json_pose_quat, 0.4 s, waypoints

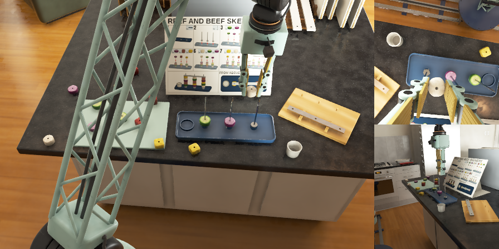R 634 -382 215, -1 2 -100, -4 100 2, 34. Camera -220 -251 1018, 65 6 -76, 9 -100 -1
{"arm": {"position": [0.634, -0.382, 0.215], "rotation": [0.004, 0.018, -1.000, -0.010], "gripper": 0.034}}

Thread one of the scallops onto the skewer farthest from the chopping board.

{"arm": {"position": [0.642, -0.415, 0.207], "rotation": [0.000, 0.018, -1.000, 0.001], "gripper": 0.031}}
